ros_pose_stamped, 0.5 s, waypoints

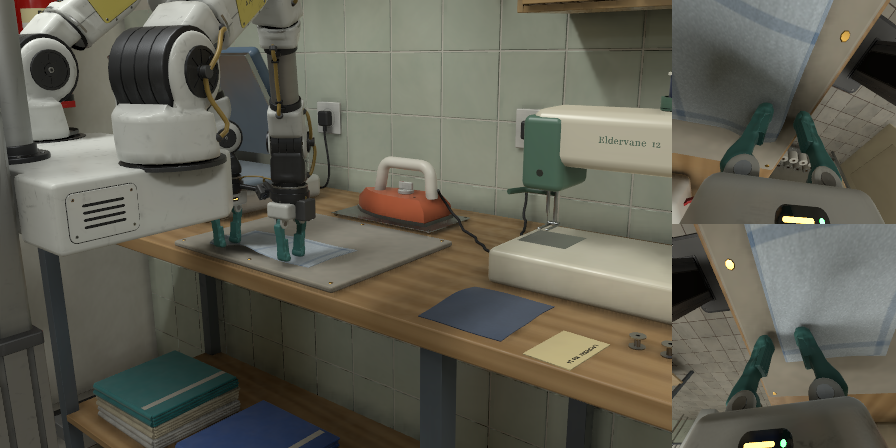R 391 -24 34, -4 -1 -100, 99 13 -4, 24. L 374 136 34, -3 -1 -100, -99 -13 4, 24. Camera -418 -912 395, 70 67 -25, 69 -73 -3
right_pose: {position: {x: 0.3906, y: -0.0242, z: 0.0335}, orientation: {x: -0.658, y: -0.753, z: 0.014, w: 0.011}}
right_gripper: {position: 0.0240}
left_pose: {position: {x: 0.3736, y: 0.1357, z: 0.0337}, orientation: {x: 0.752, y: -0.658, z: -0.010, w: 0.015}}
left_gripper: {position: 0.0240}

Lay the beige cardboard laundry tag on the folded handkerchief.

right_pose: {position: {x: 0.4017, y: -0.0219, z: 0.0870}, orientation: {x: -0.658, y: -0.752, z: 0.014, w: 0.011}}
right_gripper: {position: 0.0640}
left_pose: {position: {x: 0.3841, y: 0.1372, z: 0.0867}, orientation: {x: 0.752, y: -0.658, z: -0.010, w: 0.015}}
left_gripper: {position: 0.0640}
